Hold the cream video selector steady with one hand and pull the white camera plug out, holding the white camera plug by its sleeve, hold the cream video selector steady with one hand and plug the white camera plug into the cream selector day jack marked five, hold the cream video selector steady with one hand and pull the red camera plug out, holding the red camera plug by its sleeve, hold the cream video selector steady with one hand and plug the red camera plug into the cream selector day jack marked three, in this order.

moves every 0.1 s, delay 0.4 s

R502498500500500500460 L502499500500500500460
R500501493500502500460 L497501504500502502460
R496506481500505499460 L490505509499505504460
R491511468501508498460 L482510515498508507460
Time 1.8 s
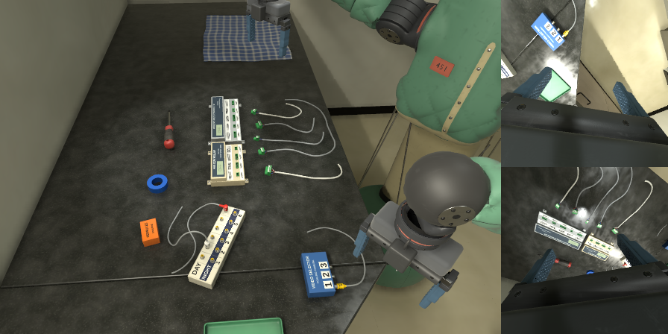C546 R510611474500600500569500428110e512576599 L556630315500600500570500428110e682590316

R488514459501511498466e487479457 L476514519498510509460
R487517453500513498500e487479451 L473516522498511510477
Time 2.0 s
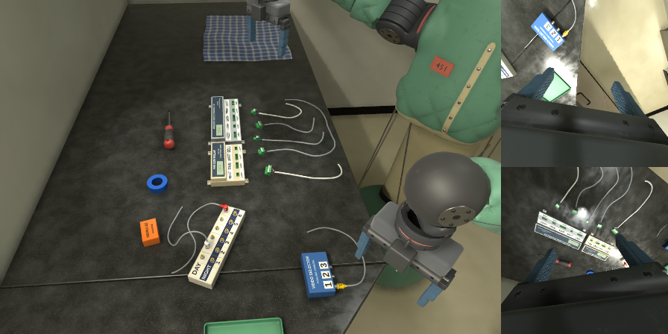C546 R510611474500600500569500428093e512576599 L556630315500600500569500428091e682590316

R487517452500513498500e487482449 L473514523498512511500
R487517452500513498500e487486447 L473514525498512511500
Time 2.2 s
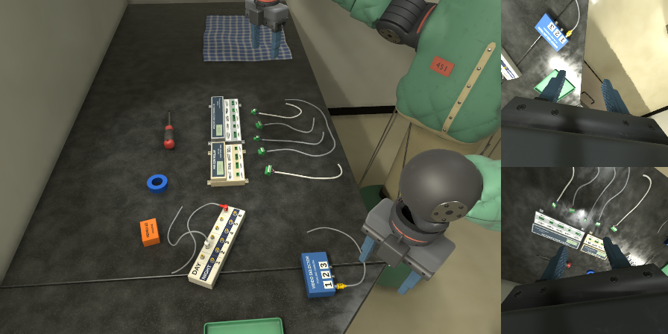C546 R508613469501600500566499425054e510574596 L553631317497600499566501425053e681591316

R487517452500513498500e488489446 L473514525498512511500
R486517453500513498500e489493445 L473514524498512511500
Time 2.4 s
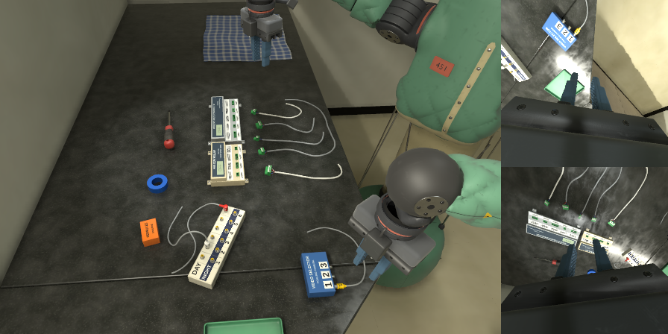C546 R505616460503600501559499419030e508570588 L547635321490599498560505420019e680594316

R486517452500513498500e490495444 L472515524498513511500
R487516453500512498500e491498445 L473514523498512511500
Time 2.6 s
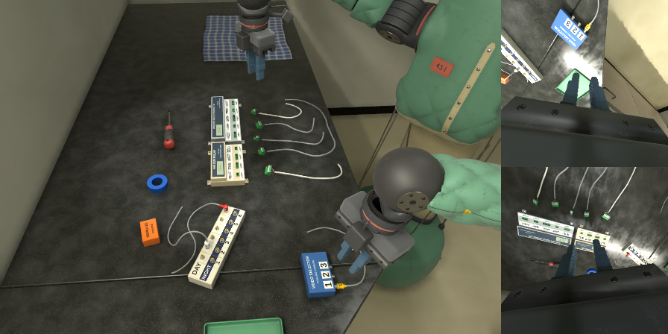C546 R502620449505600501551498414030e506566578 L541638326482598498552508415019e678596317

R487516452500513498500e492501444 L473514524498512511500
R487517453500513498500e494503443 L474513524498512511500
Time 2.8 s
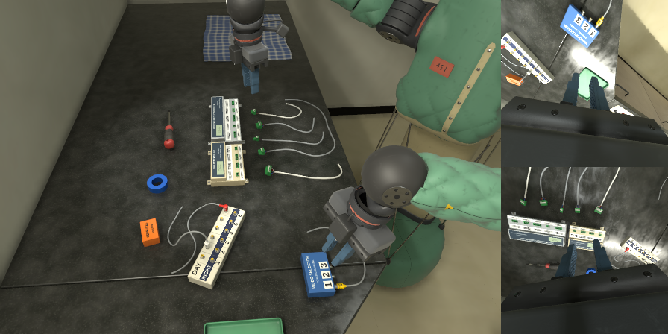C546 R498624439507600501543498410030e504564569 L535642332474597498544510411019e675599317

R486517452499513498500e495507443 L474514524498512511500
R486516451499513498500e496510442 L473514525498512511500
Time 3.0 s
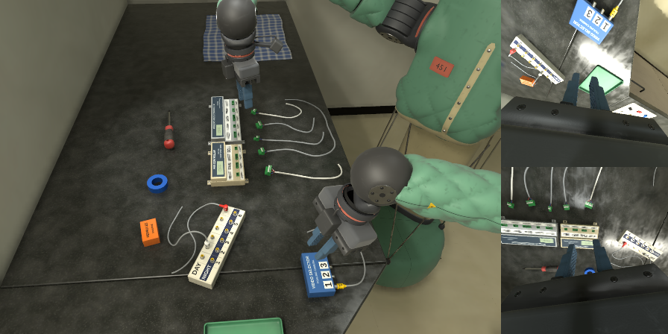C546 R495628429509600501534498406030e502562558 L529645337467594500534512407019e673602317

R486516453500513498500e498511442 L473514523498511511500
R486516453500513498500e499514441 L473514523498511511500
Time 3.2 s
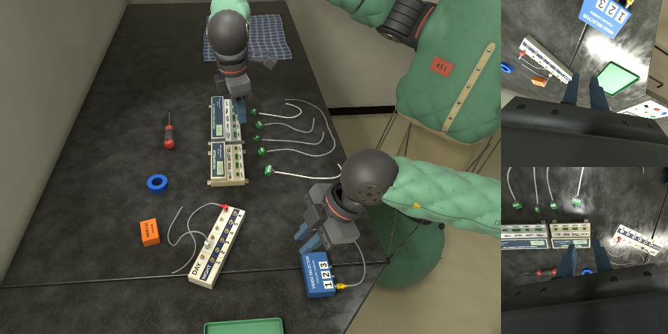C546 R492632419511599501525498403030e500562548 L523648341460592501526512404019e670605318

R487517451500513498500e501517440 L473515524498512511500
R487517453500512498500e503520441 L474514523497512511500
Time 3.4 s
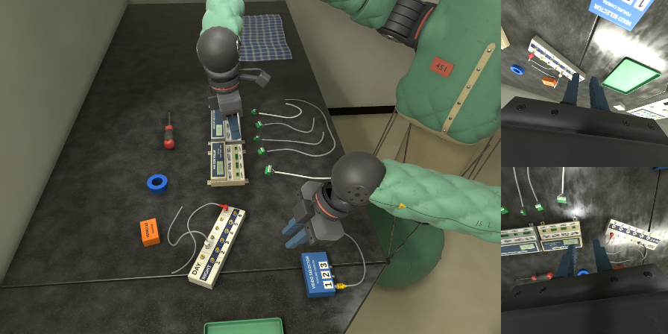C546 R488636409513599499516497401030e499562537 L517652347453588504516513402019e667609318

R487519452500513498500e505523440 L473516524497512511500
R486520453500513498500e506527440 L473515523498512511500
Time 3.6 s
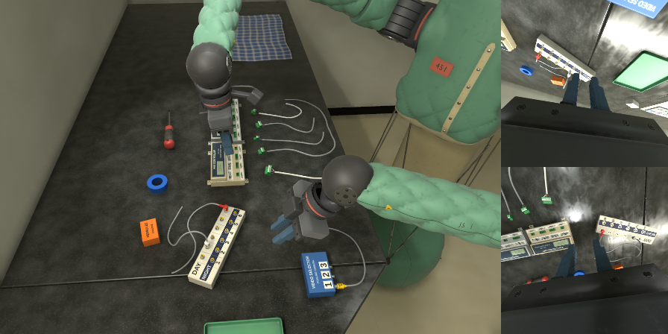C546 R485640399515599499507498400030e499563527 L511655351447585507507512401019e664613319

R487521455500513498500e508529441 L474516521498512511500
R488524460500512498500 L476516519498511510500
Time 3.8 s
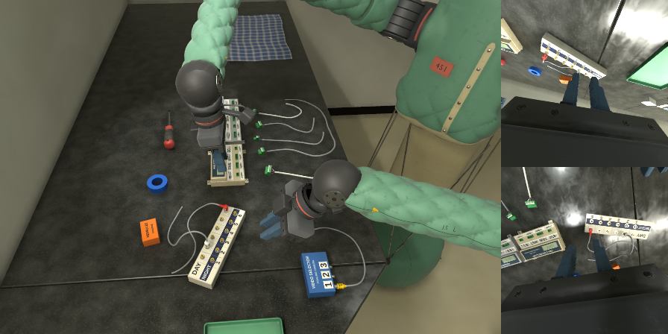C546 R482644389517599498498498400030e499566517 L505659356442581510497510401019e661617321

R490525466500511499500 L478516516498510510500
R493524475500509499500 L481513514499509508500e483523512
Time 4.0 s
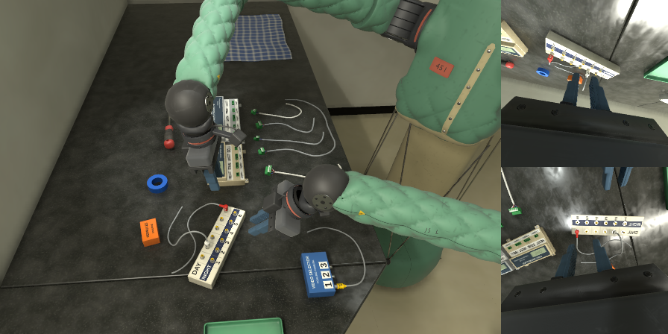C546 R479649379518598496488499401030e500569506 L499663361437576514487508401019e657622322

R497522484499508499500 L486511510499507507500
R499514494499505500500 L492505506499504504500
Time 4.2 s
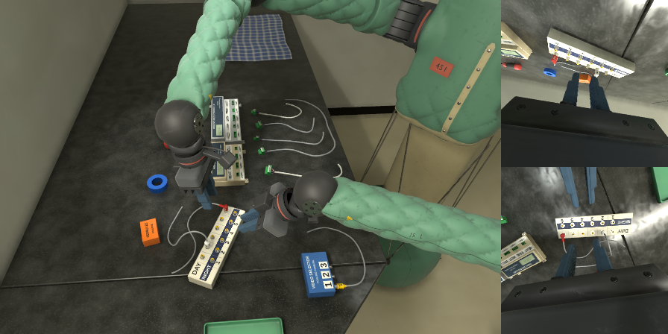C546 R476654369520598495479500402030e501573495 L493666366433572519478505403019e654626324

R500505499 L498502503
L501498501500500501500
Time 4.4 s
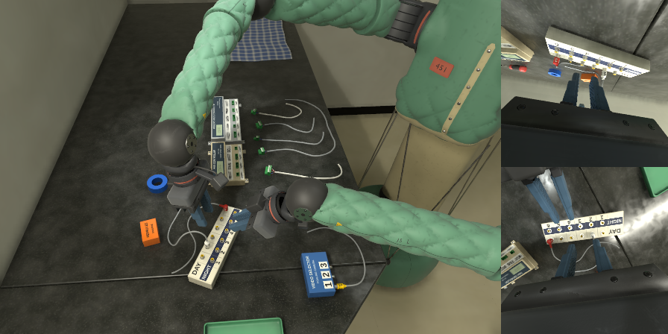C546 R473660363521598494472500404030e503578487 L488670369430567523471502404019e651631326

hold
hold
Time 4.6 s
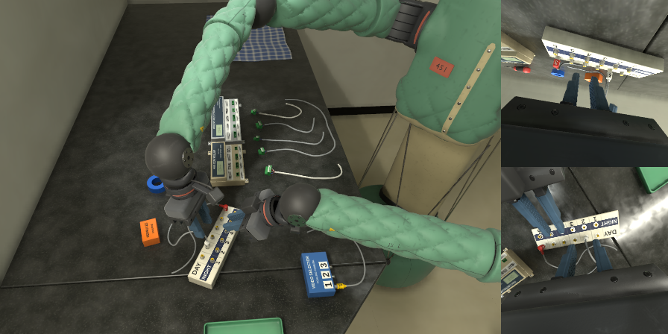C546 R473665360522597493467500406030e503582483 L485673371428565526466501406019e649634328

hold
hold
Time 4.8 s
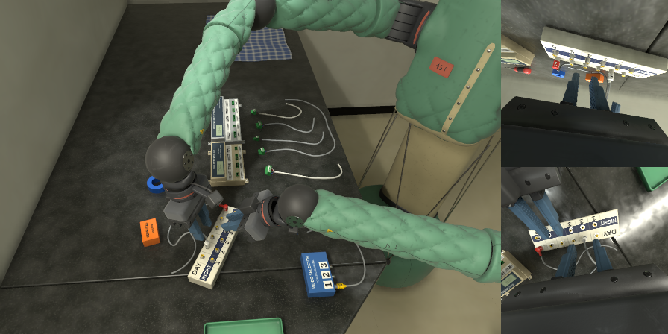C546 R472665360521597492466500406030e503583482 L484673371428565526466500406019e648635328

R502497501 L502497501
hold
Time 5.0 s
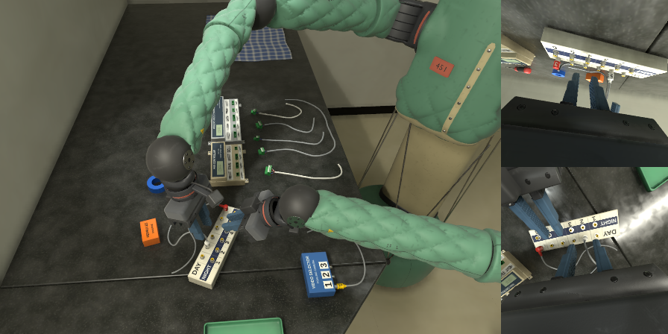C546 R473665360521597492466500406030e503583482 L485673371428564526466500406019e648635328

hold
hold
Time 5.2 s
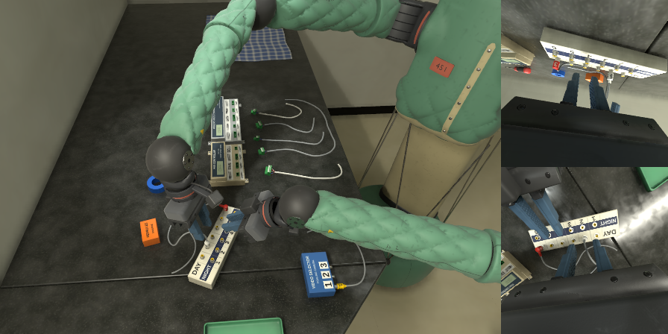C546 R472665360521597492466500406030e503583482 L485673371428564526466500406019e648636328

R502499500 L501499500
R502504501 L498503502
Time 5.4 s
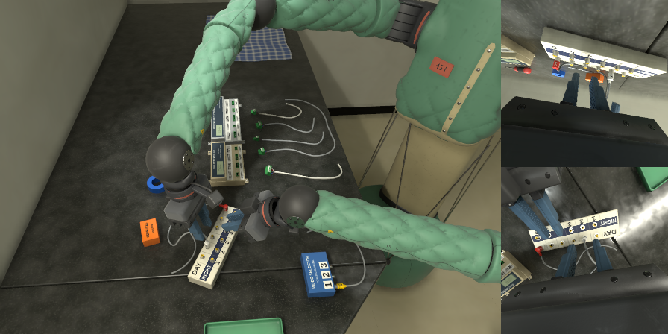C546 R473665360521597492466500406030e503583482 L485673371428564526466500406019e648636328

R501510501 L496507503
R500517502 L495513504
R501520501 L495515503
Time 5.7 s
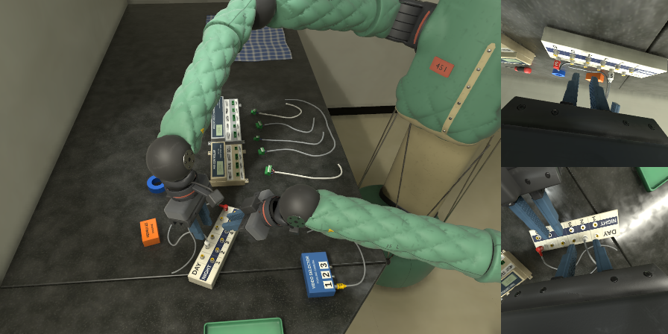C546 R473665360521597492466500406030e503583483 L485672371428564526466500406019e648635328

R501522501 L497513502
R502522500e504520482 L499510501
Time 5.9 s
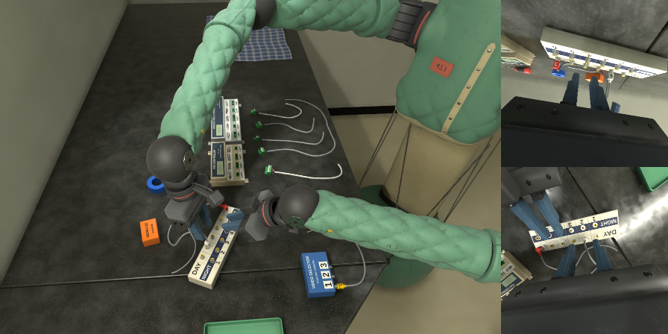C546 R473666360521597492466500406030e503583483 L484673371428564526466500406019e648636328

R502516500e504518483 L501508501
R502510500 L502508501
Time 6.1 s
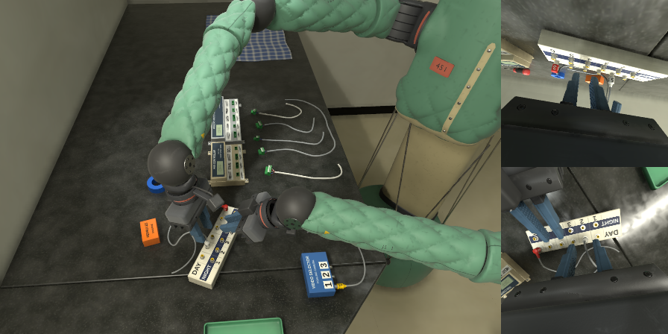C546 R473669360521597492466500406030e503586482 L483676372428564526466500406019e647637329

R501505501 L502512500
L502516500
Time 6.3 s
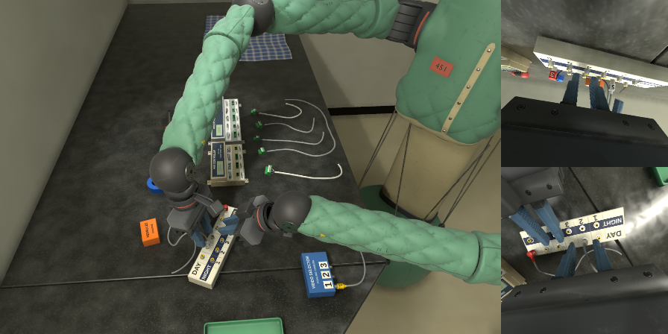C546 R473675360521597492466500406030e502588482 L482679372428564526466500406019e646639330

hold
hold
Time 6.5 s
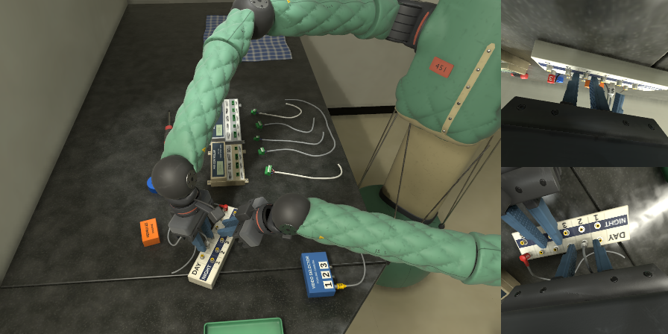C546 R473679360521597492466500406030e503589481 L482681372428564526466500406019e645640331

L500517500
hold
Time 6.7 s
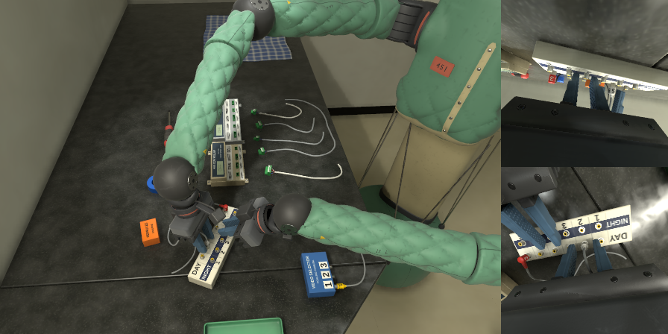C546 R473680360521597492466500406030e502590481 L482681372427563526466500406019e646641331

hold
hold
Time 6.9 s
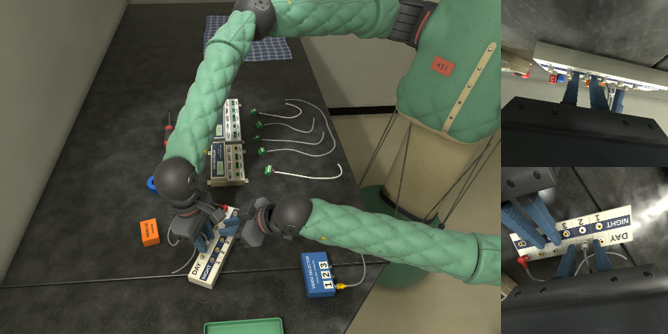C546 R473680360521597492466500406030e503591480 L482681372426562527466500406019e646642331

hold
hold
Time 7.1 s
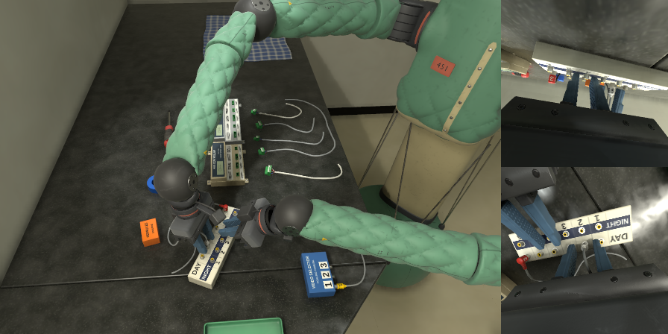C546 R473680360521597492466500406030e503591480 L482681372426562527466500406019e646642331

R500498500
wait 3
R500498501500500500470
hold
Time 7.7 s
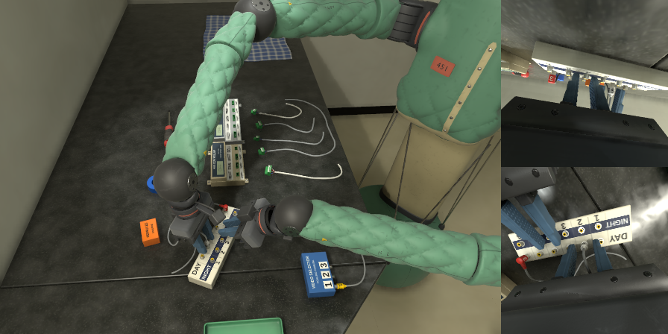C546 R473680360521597492466500406030e503591480 L482681372426561527466500406019e646642331

hold
hold
hold
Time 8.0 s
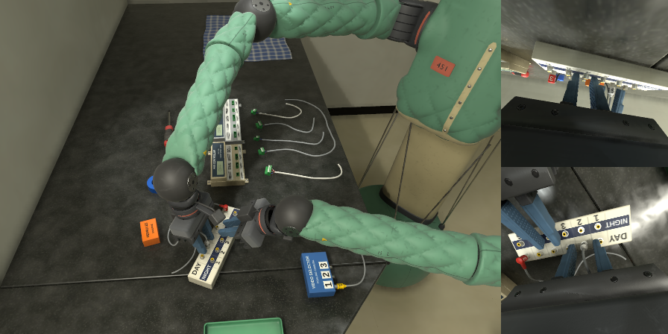C546 R473680360521597492466500406030e503591480 L482681372426561527466500406019e646642331

hold
hold
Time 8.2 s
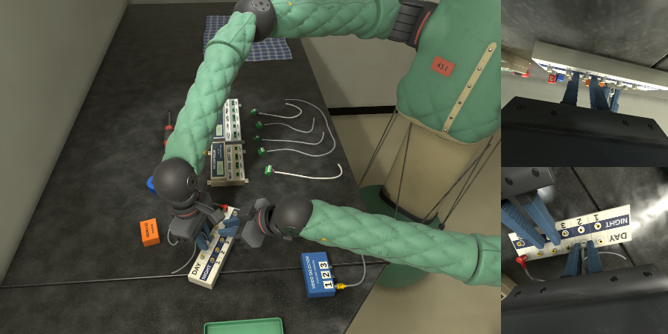C546 R473680360521597492466500406010e503591480 L482681372426561527466500406019e646642331

hold
R501499500
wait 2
R501497501
R501494501
R501491501
R501487500
R501483500
R502480502
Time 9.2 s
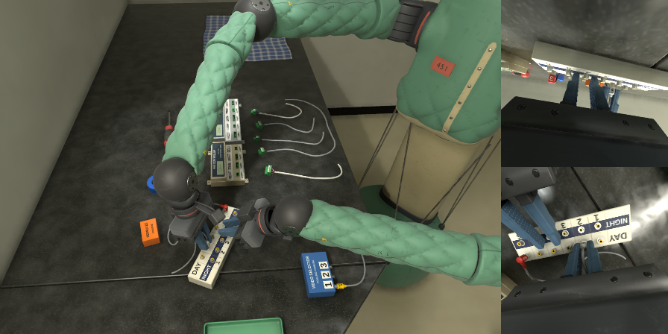C546 R473680360521597492466500406010e503591480 L482681372426562527466500406019e646642331

R504486508
R506495516
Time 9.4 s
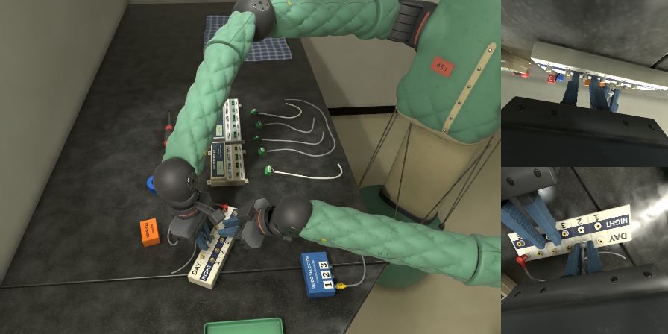C546 R473680360521598493466500406010e503591480 L482681372426561527466500406019e646642331

R508497525
R510498531e492495523
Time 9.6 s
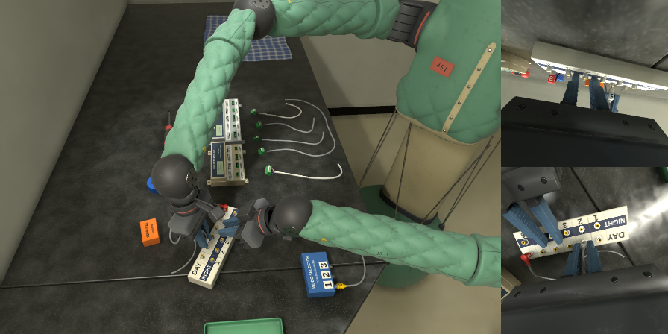C546 R473676360521598492466500406010e503590481 L482681372426562527466500406019e646642331

R512499534e493493525 Le491503505
R512500533
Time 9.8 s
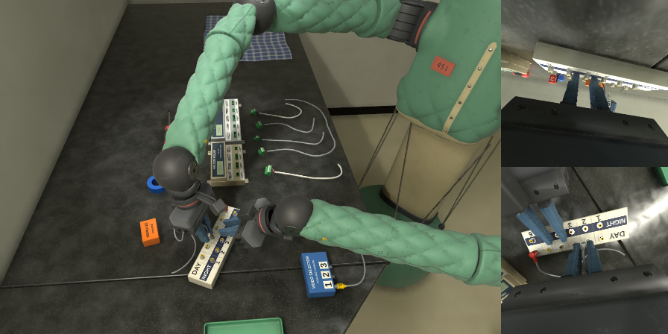C546 R474674362521598492466500406010e502588482 L482681372426562527466500406019e646642331

R510504526
R506506515
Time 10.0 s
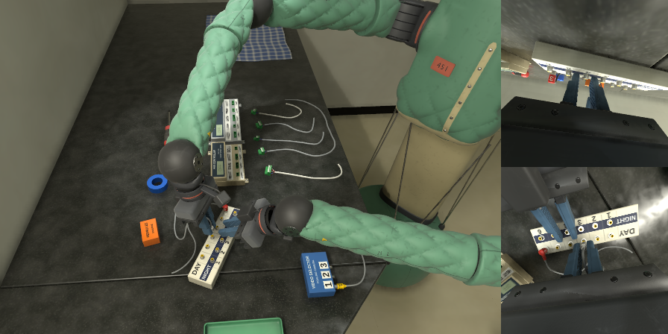C546 R476673368521598492466499406010e500586488 L482681372426562527466500406019e646642331

R503505506
hold
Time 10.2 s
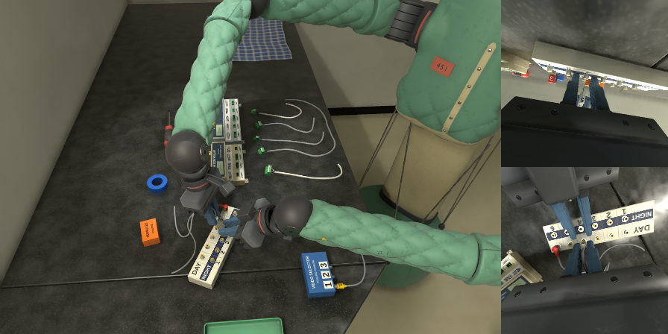C546 R478673375521598492466499406010e499583495 L482681372426562527466500406019e646642330

L502517500
hold
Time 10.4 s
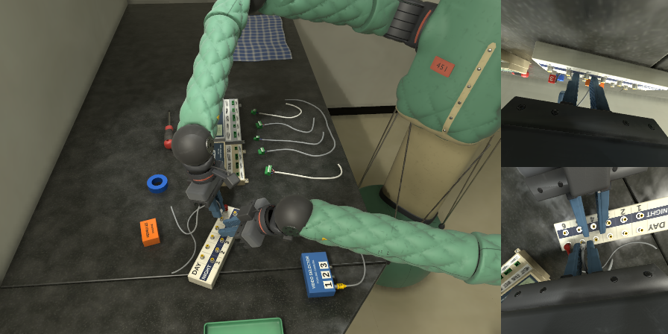C546 R480674380521597492466499406010e497581501 L482681372426562527466500406019e646641330

hold
R501499500
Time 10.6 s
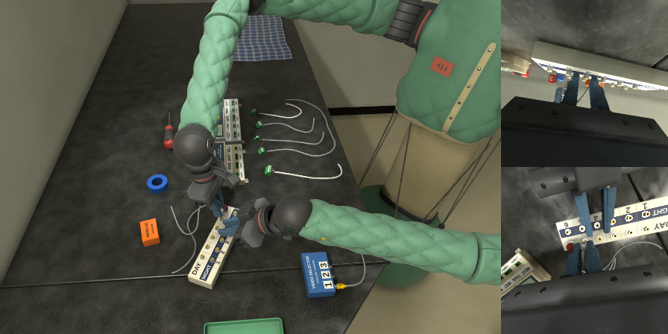C546 R480676381521597492466500406010e497582503 L482681372426562527466500406019e646641330

hold
hold
L501517501
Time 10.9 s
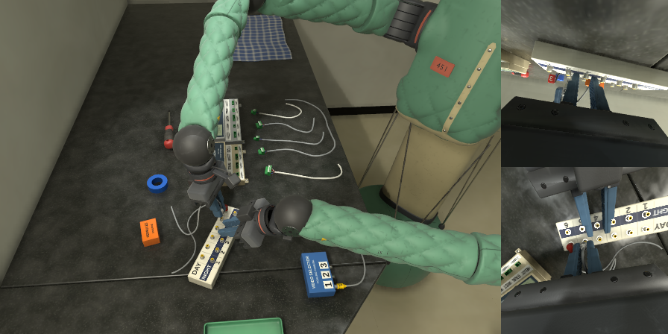C546 R480675381521597492466500406010e497582503 L482681372426562527466500406019e646641330

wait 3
R501500500
R501502500
R501503500
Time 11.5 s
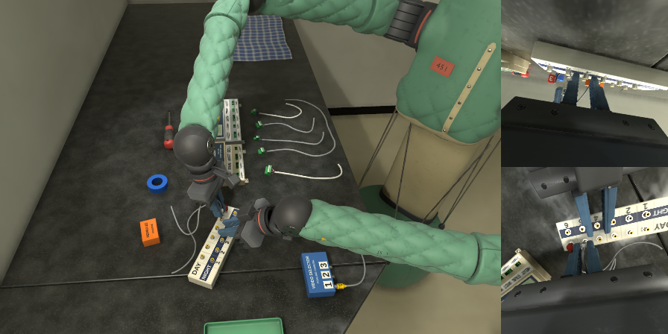C546 R480676381521597492466500406010e497582503 L482681372426562527466500406019e646641330

R501503500
R501502500
R501502500
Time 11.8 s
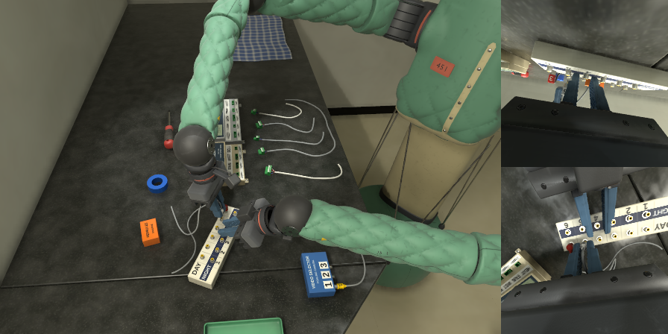C546 R480676381521597492466500406010e497582503 L482681372426562527466500406019e646641330

R501502500
hold
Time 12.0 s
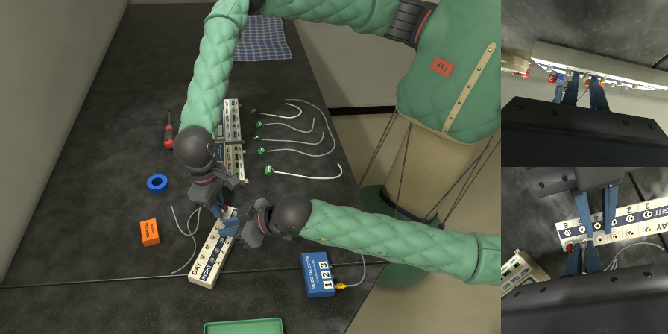C546 R480677381521597492466500406010e497582502 L482681372426562527466500406019e646641331

hold
hold
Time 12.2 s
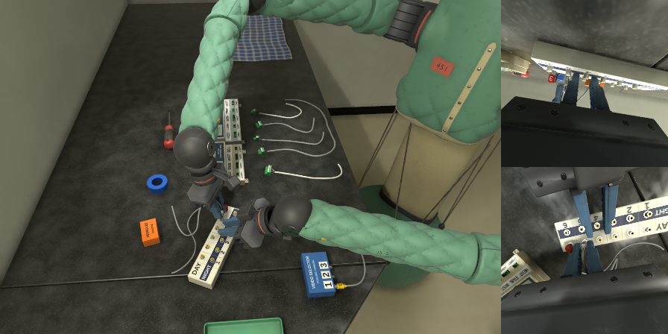C546 R480677381521597492466499406010e497583502 L482681372426562527466500406019e646641331

R502504500
R502509500
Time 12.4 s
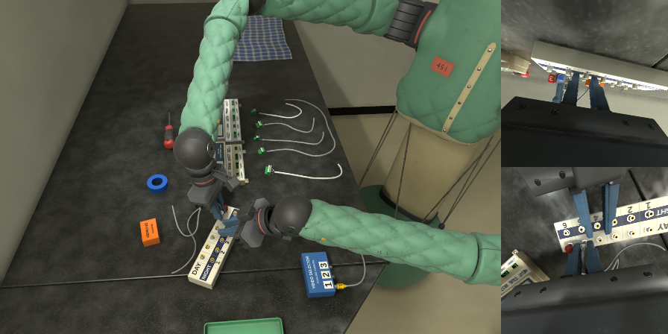C546 R480678381521597492466500406010e497583502 L482681372426562527466500406019e646641331

R502512500
R501515500
R501514500
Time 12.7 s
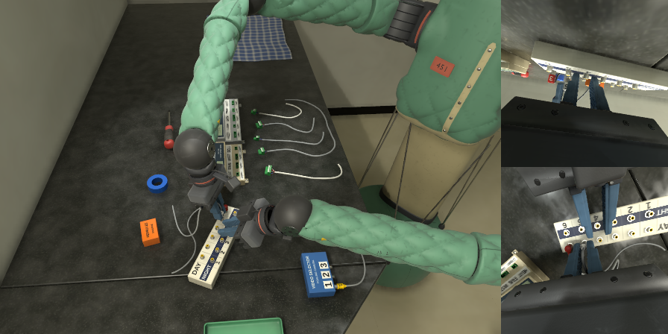C546 R480678381521597492466500406010e497583502 L482681372426562527466500406019e646641330

hold
R501507500
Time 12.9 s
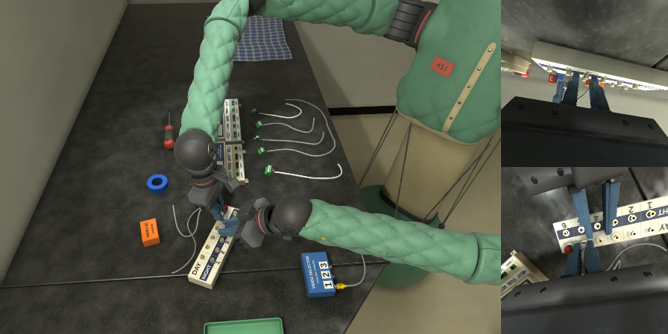C546 R480679381521597492466499406010e497584502 L482681372426562527466500406019e646641331

R501503500
R501500500
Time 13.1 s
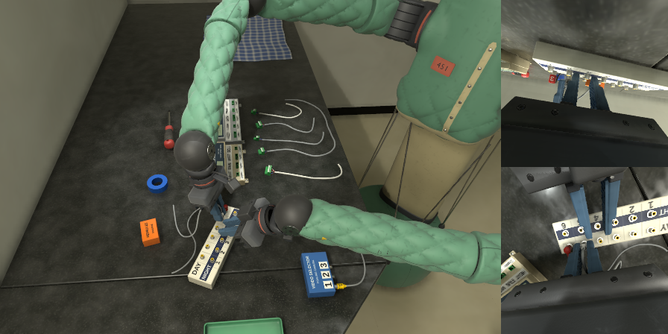C546 R480680380521597492466499406010e496585502 L482681372426562527466500406019e646642331

R501497500e502500492
hold
hold
